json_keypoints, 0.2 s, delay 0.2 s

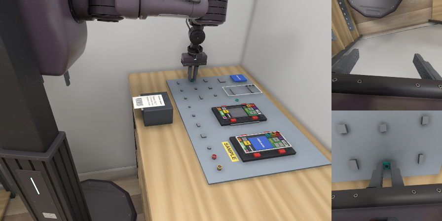R 436 -489 32, 0 0 -100, -28 96 0, 14. L 281 122 51, 0 0 -100, 0 100 0, 110. Base. Camera -590 -437 588, 80 6 -60, 9 -100 2
{"right": {"points": [436.7, -489.0, 151.6, 441.0, -505.0, 31.5, 431.5, -472.0, 31.7]}, "left": {"points": [281.6, 121.5, 170.8, 281.4, 186.7, 50.8, 281.4, 56.7, 50.7]}, "base": [0.0, 0.0, 0.000]}

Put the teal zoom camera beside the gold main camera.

{"right": {"points": [425.3, -499.9, 169.2, 429.6, -515.1, 49.2, 420.6, -484.1, 49.3]}, "left": {"points": [281.7, 121.8, 170.7, 281.5, 186.8, 50.7, 281.5, 56.8, 50.7]}, "base": [0.1, 0.0, 0.000]}
